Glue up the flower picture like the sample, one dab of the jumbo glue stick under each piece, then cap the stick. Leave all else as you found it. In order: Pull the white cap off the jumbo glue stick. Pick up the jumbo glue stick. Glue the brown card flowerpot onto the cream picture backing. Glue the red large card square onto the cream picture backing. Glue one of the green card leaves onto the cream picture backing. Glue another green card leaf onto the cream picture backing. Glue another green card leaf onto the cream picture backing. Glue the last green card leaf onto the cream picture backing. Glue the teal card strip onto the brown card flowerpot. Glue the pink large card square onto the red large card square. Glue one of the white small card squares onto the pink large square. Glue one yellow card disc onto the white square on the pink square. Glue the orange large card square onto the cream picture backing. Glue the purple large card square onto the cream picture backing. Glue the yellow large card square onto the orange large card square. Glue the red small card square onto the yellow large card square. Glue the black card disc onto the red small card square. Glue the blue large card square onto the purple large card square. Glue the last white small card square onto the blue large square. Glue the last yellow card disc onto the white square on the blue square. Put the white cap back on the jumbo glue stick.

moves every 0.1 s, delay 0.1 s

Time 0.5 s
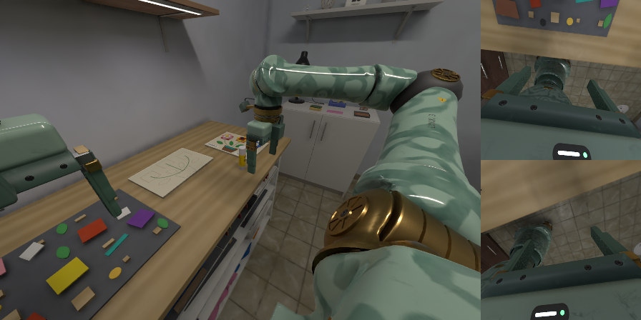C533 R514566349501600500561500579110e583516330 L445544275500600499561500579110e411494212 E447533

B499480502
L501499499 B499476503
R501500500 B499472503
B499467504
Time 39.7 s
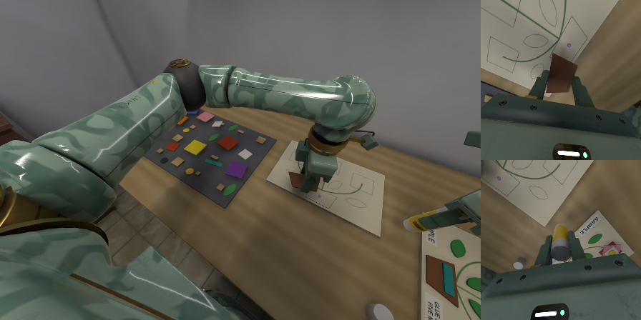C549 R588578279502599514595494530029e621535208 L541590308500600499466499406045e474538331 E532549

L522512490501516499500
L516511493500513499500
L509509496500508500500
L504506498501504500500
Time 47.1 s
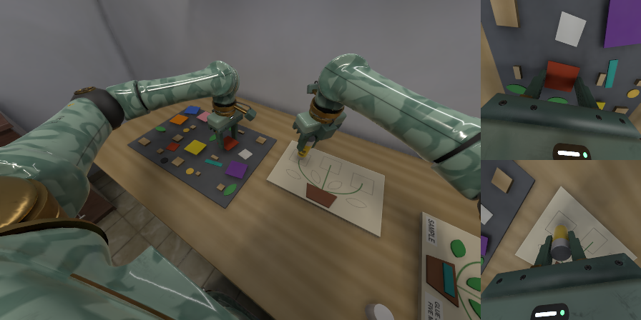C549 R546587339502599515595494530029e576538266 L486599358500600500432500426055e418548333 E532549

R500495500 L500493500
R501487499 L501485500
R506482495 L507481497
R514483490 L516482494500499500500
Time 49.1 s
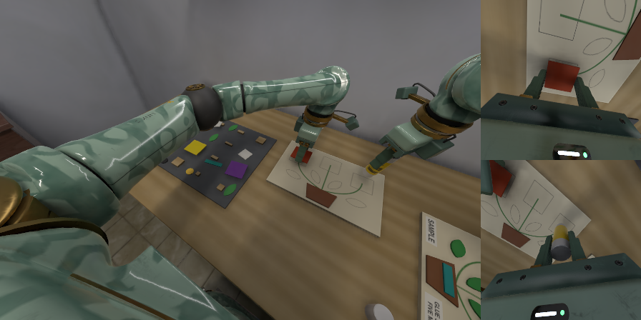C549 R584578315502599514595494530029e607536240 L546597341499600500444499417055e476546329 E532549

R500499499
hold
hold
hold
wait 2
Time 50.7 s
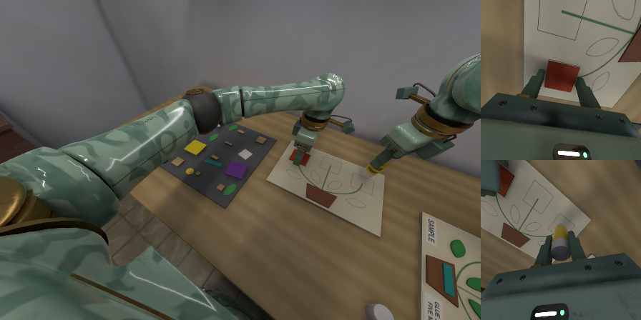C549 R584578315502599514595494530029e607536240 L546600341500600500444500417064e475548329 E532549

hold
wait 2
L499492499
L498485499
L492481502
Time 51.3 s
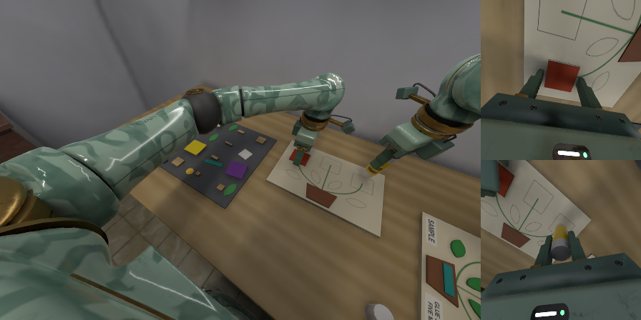C549 R584578315502599514595494530029e607536240 L546598341500600500444500417064e474546330 E532549

L484481505500500500497
L470483509
L458486513
L452491516
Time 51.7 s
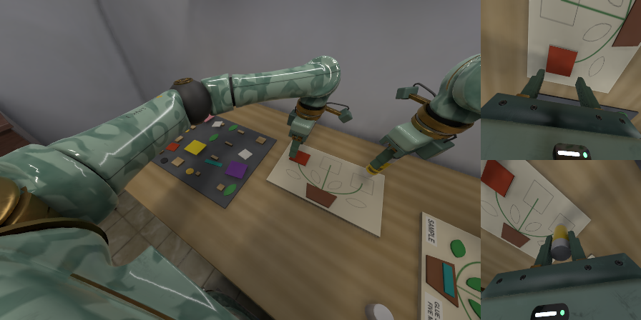C549 R584578315502599514595494530029e607536240 L539592344501600500444500417061e467543333 E532549

R498499500 L450494516
R491499501 L450497516500501501500
R482499502 L451499516
R467499504 L451500516
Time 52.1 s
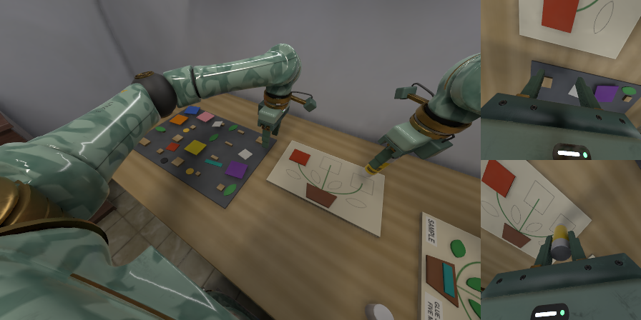C549 R581578316502599514595494530029e606535242 L516589352501600500443501418061e443542338 E532549

R454499505 L450501516
R447500506 L450502516
R445502507 L450503516
R446504507500499501500e473501525 L452506516
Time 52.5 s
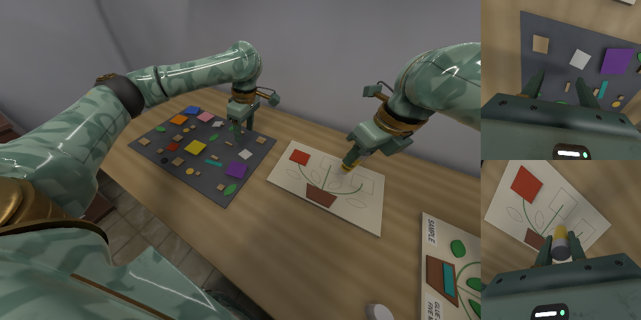C549 R562579318502599514595494529029e598533251 L494590360500600500443500418061e424543336 E532549

R448507506e472504524 L454507515
R455508505e474503520 L460508513500501500500
R464507504500500500500e478502515 L468508510
R477505502 L480506506
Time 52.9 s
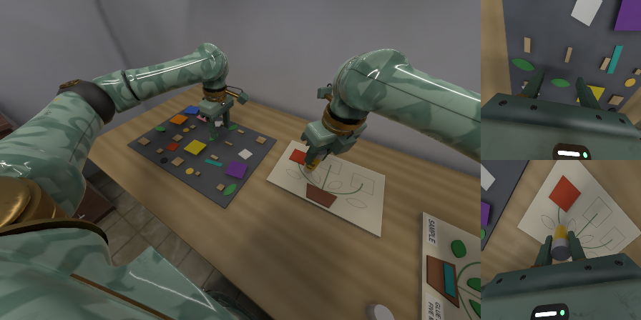C549 R541581321502599514595494530029e586534260 L476593366501600500443500418061e411545331 E532549

R490504501 L490504503
R497502500
hold
hold
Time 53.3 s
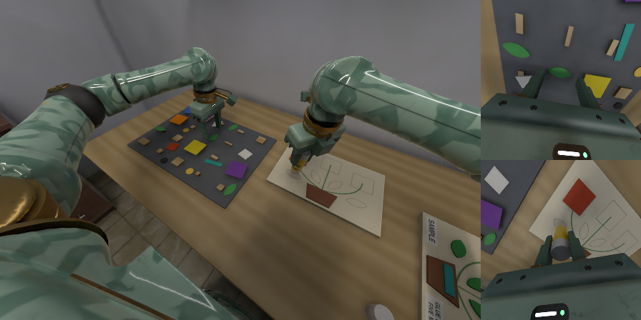C549 R536583322502599514595494530029e584534261 L472594367500600500443500418061e410545330 E532549

hold
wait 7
L500503500
L500507500
R500503500 L500510500
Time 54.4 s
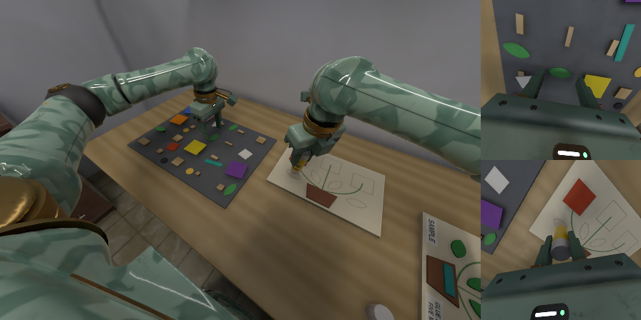C549 R536583322502599514595494530029e584534261 L472596367500600500443500418061e410546330 E532549

R500507500 L500511500501500500500
R500509500 L500510500
R500508499 L500508500
R500505499
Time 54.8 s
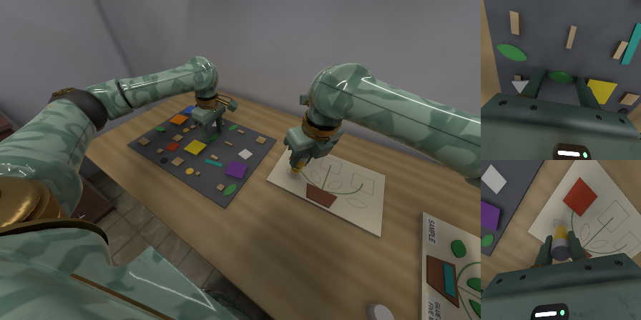C549 R536586322501599514595494530029e585537261 L472600368500600500443500418061e410548330 E532549

L500500499
hold
L500500499500500500486
hold
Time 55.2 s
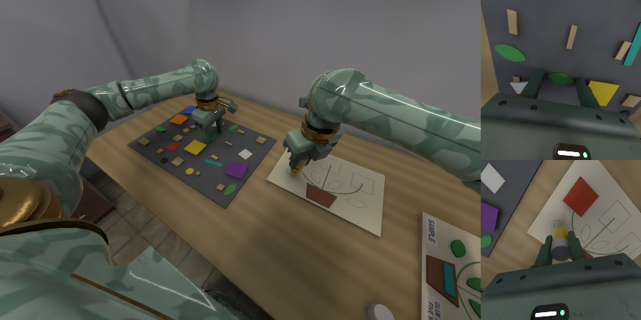C549 R536587322502599514595494530029e585537261 L472601368500600500443500418058e410548330 E532549

L500501500
hold
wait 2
R500494500 L500493500
R501487499 L501486499500499500500
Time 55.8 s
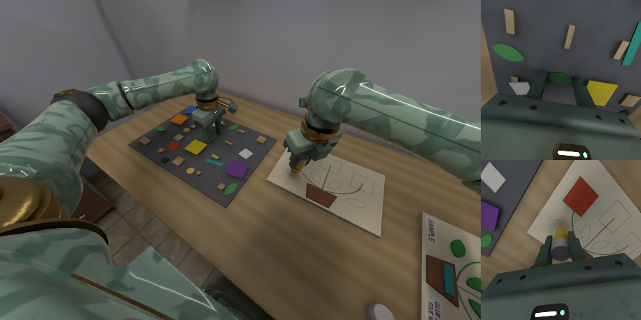C549 R536587322502599514595494530029e585537261 L472601368500600500443500418049e410548330 E532549

R505482494 L504480496500496500500
R511484486 L509479492500492500500
R521487477 L518482487500488500500
R530490468 L526486483500484500500
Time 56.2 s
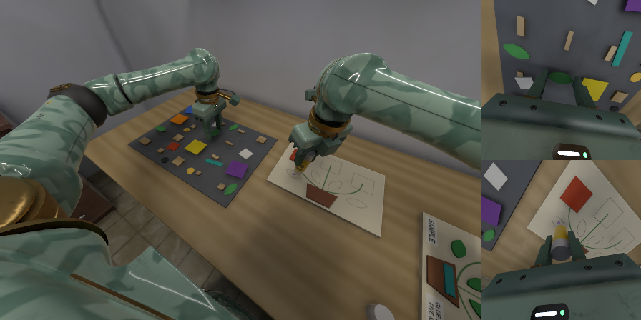C549 R539581320502599514595494530029e588533259 L474594366500600500448500415049e411545331 E532549

R535493463 L530489480500482500500
R535496461e535500465 L531493479500482500500
R535498462e533503463 L531497480499482500500
R534499463 L531499480499482500500
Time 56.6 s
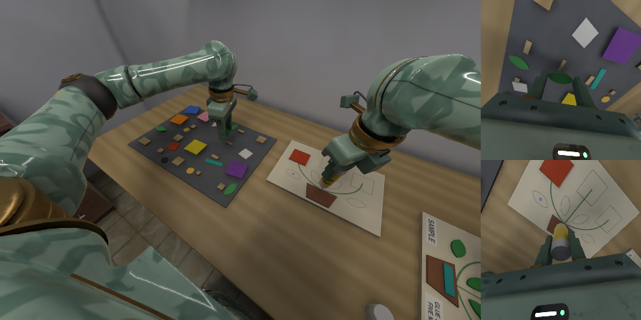C549 R554578303501599515595494530029e606531242 L488589357500600501474501403049e421541335 E532549

R530500468 L530500479500482500500
R523499475 L530499479500481499500
R514500484 L530499480500481499500
R507500492 L530499480500482499500
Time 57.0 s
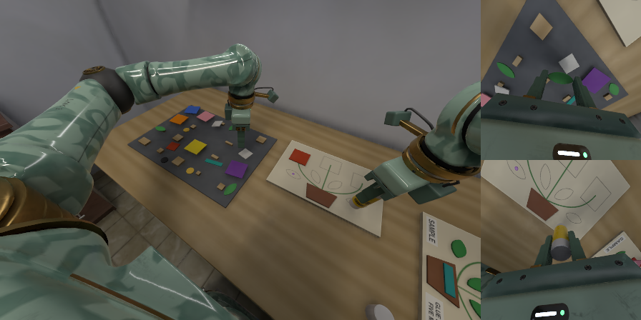C549 R565577291501599514595494530029e614531229 L501589348500600501502501400049e431538337 E532549

R503500496 L530500480499482500500
L531500479499482500500
L531499479500482500500
L531500480500482499500
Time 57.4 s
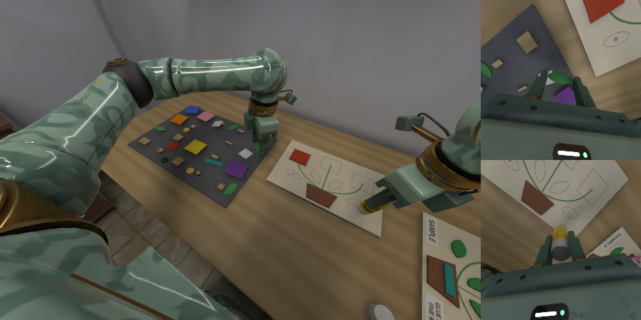C549 R567578289502599514595494530029e614531228 L514589339499600500529500404049e444535338 E532549

L530503480500482499500
L530505480500482499500
L529508480500482499500
L527511482500482500500e528505494
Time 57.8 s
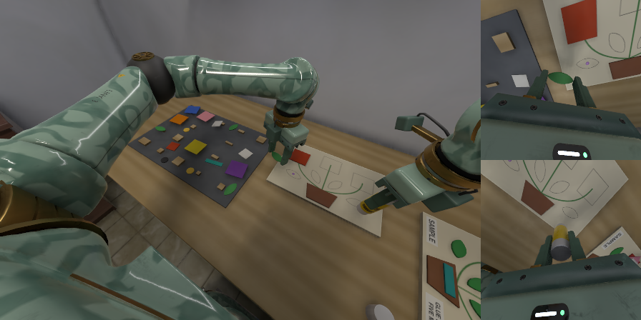C549 R567578289502599514595494530029e614531228 L527591330500600500554500416049e457533336 E532549

L521512485500485500500e523507495
L516511488500488499500
L510509493500492499500
L505505497500496499500
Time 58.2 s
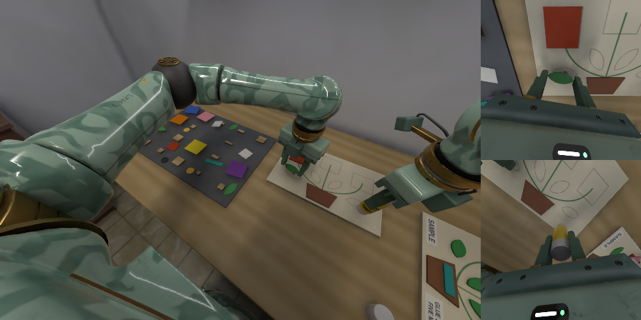C549 R567578289502599514595494530029e614531228 L536596324500600501570501429049e465536334 E532549

hold
L500501499
L500500499500500500500
hold
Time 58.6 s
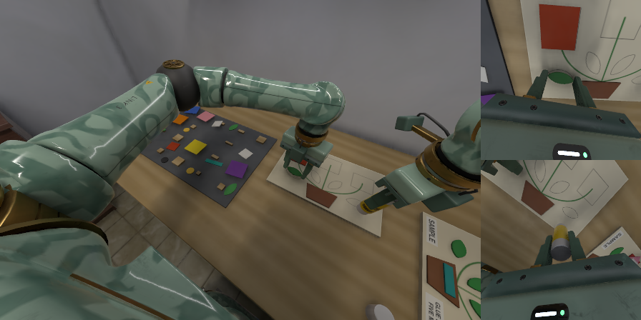C549 R567578289502599514595494530029e614531228 L537597324500600500572500431049e465536334 E532549

L499499500
hold
hold
hold
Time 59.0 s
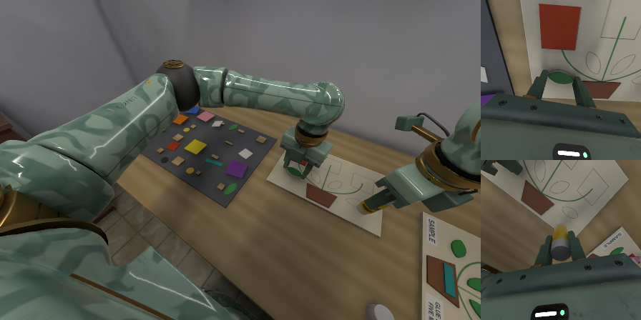C549 R567578289502599514595494530029e614531228 L537597324500600500572500431049e465536334 E532549

L499504500500501500500
L499508500
L500507500
L500503500500500500509
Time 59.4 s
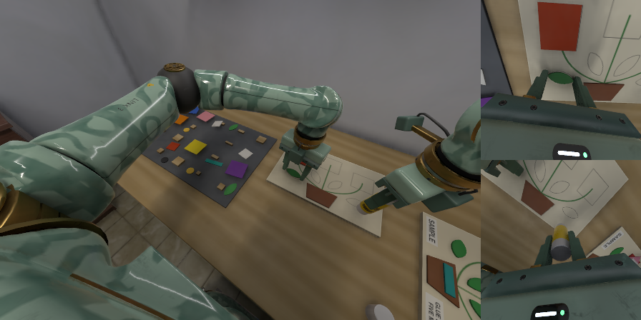C549 R567578289502599514595494530029e614531228 L537600324500600500572500430049e465538334 E532549

L500501499
hold
hold
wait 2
L499493499
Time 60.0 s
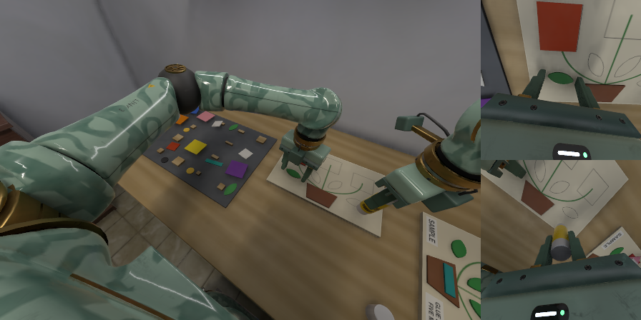C549 R567578289502599514595494530029e614531228 L537600324500600500572500430058e465538334 E532549

L499485500
L495481506
L489480512500500500478
L481483523
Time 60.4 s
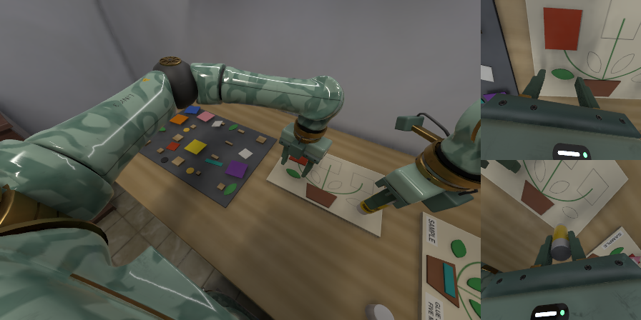C549 R567578289502599514595494530029e614531228 L534593327500600500572500430046e463534335 E532549

L475487532
L471491537
L469493538
L469496538
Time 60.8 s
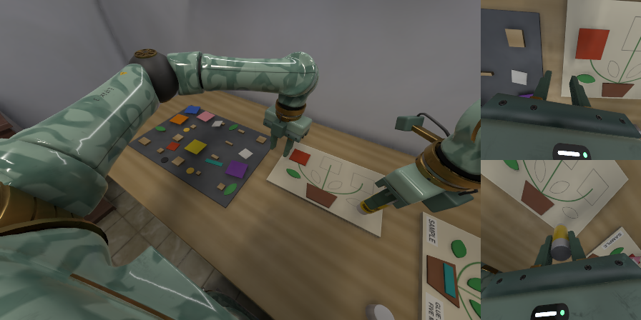C549 R567578289502599514595494530029e614531228 L523589342500600500572500430036e451532337 E532549

R499499501 L469499538
R496499507 L470500538
R492499515 L470500538
R487500527 L469501537
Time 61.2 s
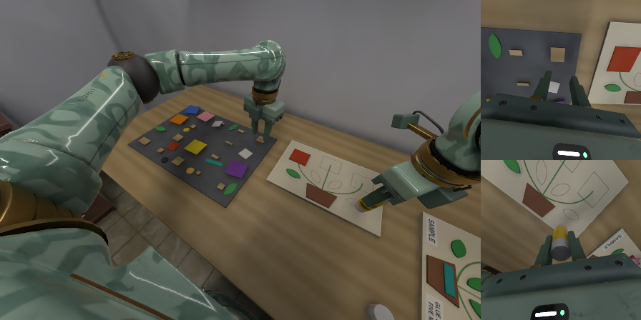C549 R566578291502599514595494530029e613531229 L512589357500600500572500430036e443534338 E532549

R481501538 L469503538
R478504543 L470505538
R478506544e470509536 L471507536
R481508539 L475509531
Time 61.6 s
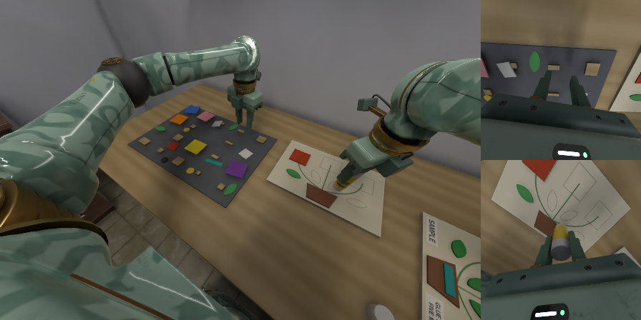C549 R557580310502599513595495530029e602533247 L497591376500600499572500430036e436537337 E532549

R485508530 L480508524
R491506518 L488506515
R496504509 L494504507
R499502503 L498501502
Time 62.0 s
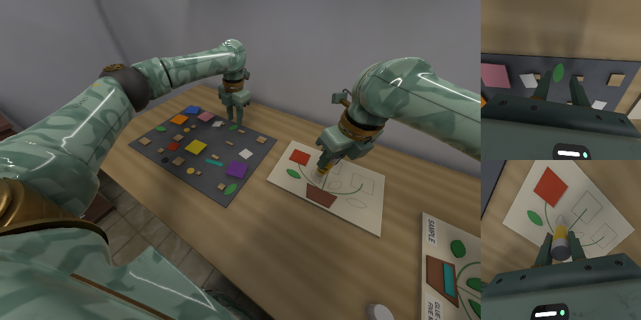C549 R553583319502599513595494530029e595536254 L491595383500600500571500430036e436539337 E532549

hold
L500499499
hold
hold
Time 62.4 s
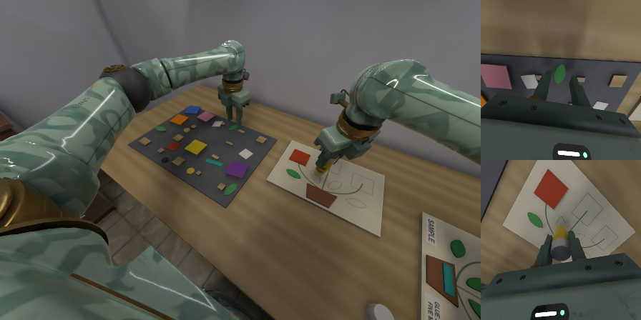C549 R553583320502599514595494530029e595536254 L491595384500600500572500430036e436539338 E532549

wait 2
L500503500500501500497
L500507500
R499503500 L500510499
R499507500 L499510499
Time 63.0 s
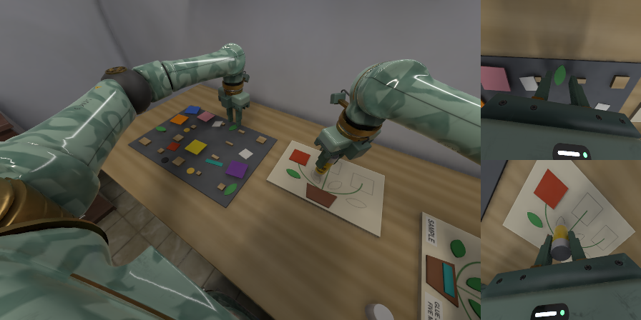C549 R553584320502599514595494530029e595536254 L491598384500600500571500430033e436541337 E532549

R500509499 L499510500
R500508499 L499508500
R500505499 L499504499
L499501499
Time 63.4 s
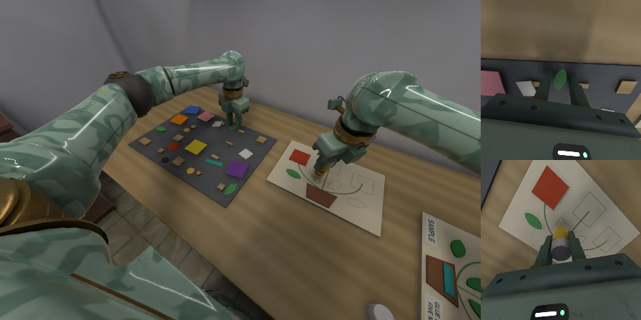C549 R553587320502599514595494530029e595538254 L491601384500600500571500430033e436543337 E532549

hold
L500500500500501500488
hold
hold
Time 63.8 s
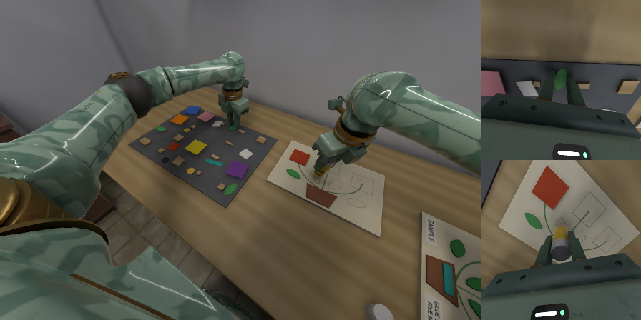C549 R553587320502599514595494530029e595539254 L491601384500600500570500429023e436543337 E532549

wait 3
R499494499 L501493499
R500487499 L502485498500499499500
R505482496 L505479494500497499500
R513483491 L511478488500494500500
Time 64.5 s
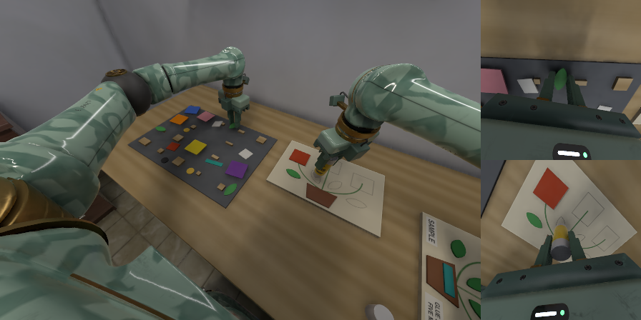C549 R553584320502599514595494530029e595537254 L491597383500600500571500430023e435541337 E532549

R525486484 L522481478500491501500
R535490478 L531485470500489500500
R540493475 L536489465500488500500
R540496474 L536493464500487500500
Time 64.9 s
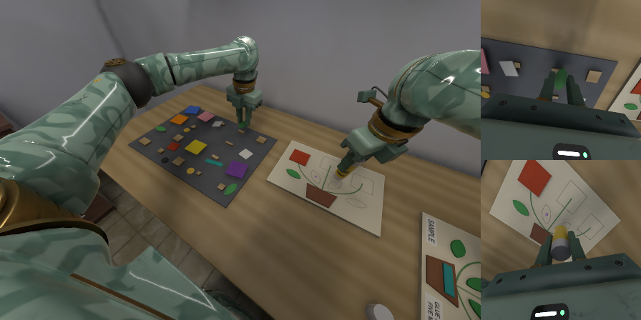C549 R567578311501599514595494530029e605533243 L504590371500600501582500442023e439535338 E532549

R540498474e523505468 L536497464499487500500
R540499474e521507467 L537499465499487499500
R540499475 L537499465500487499500
R539499475 L537499464500487500500
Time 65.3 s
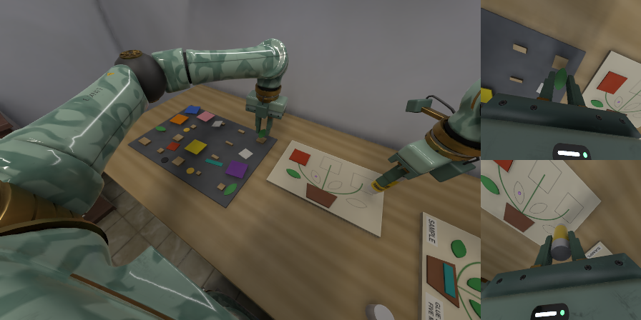C549 R584578299501599514595494530029e615535227 L520589355500600501592500460023e449532337 E532549

R533499479 L536499464499488500500
R526499483 L536500464499488500500
R516500489 L537502464500487499500
R508500494 L537505464500487499500
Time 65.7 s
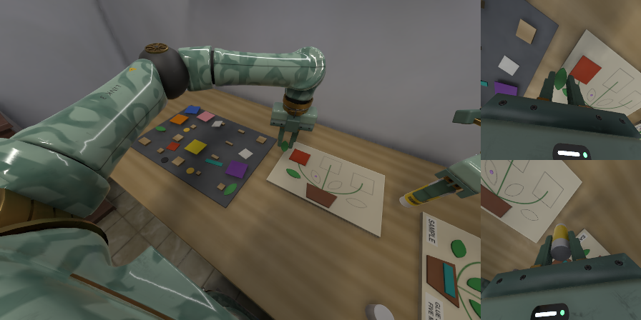C549 R596578292501599514595494530029e618536217 L535589340500600500597500478023e464529334 E532549

L535509466500487499500
L533512468500488500500
L527512473499490500500
L520511480499491499500
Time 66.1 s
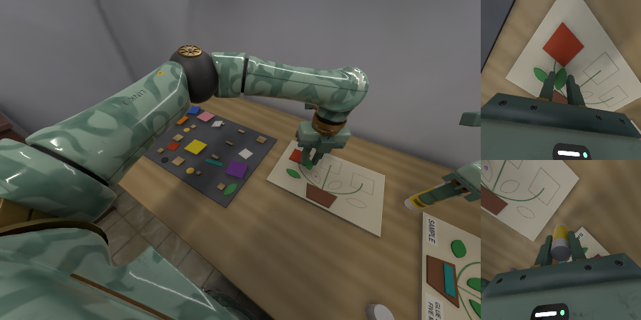C549 R597578292502599514595494530029e619536216 L548593327499600500600501494023e475529330 E532549

L511509488500494499500
L505505494
L502502498500499500500
hold
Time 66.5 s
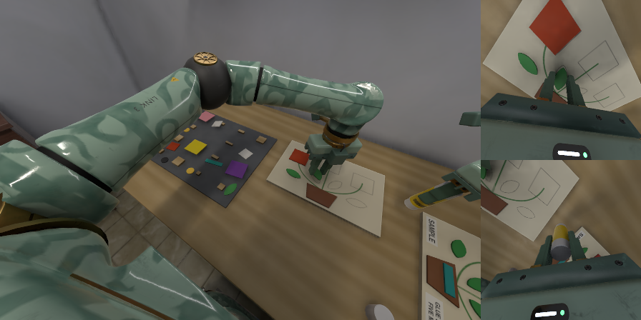C549 R597578292502599514595494530029e619536216 L553597323500600500600500502023e482531327 E532549

hold
hold
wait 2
L499504499
L499509499
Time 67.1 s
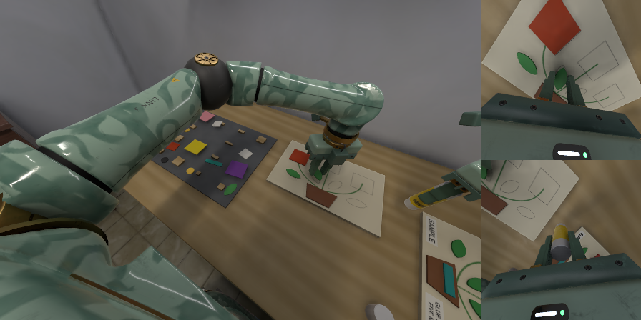C549 R597578292502599514595494530029e619536216 L553597323500600500600500502023e482531327 E532549

L500508499
L500504500500500499509
hold
L499500500
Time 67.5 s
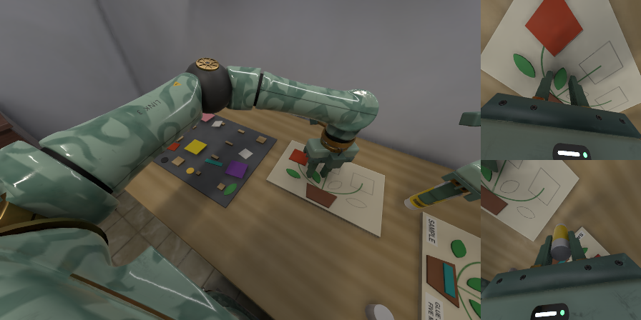C549 R597578292502599514595494530029e619536216 L553600322500600500600500502032e481533327 E532549

R500499500
hold
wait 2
L500493499
L498485499500501500500
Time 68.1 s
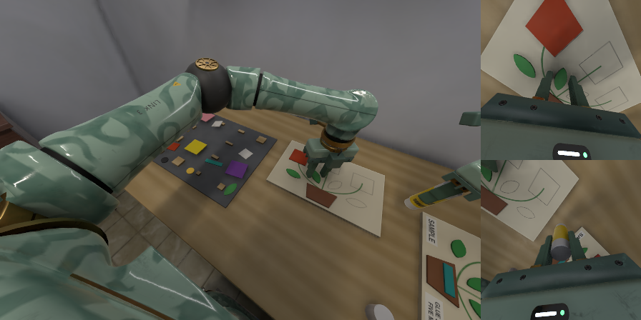C549 R597578292502599514595494530029e619536216 L553599322500600500600500502032e481533327 E532549

L492480498501504500500
L484481496500507500504
L471483495500511500500
R498499500 L460487493500514500500
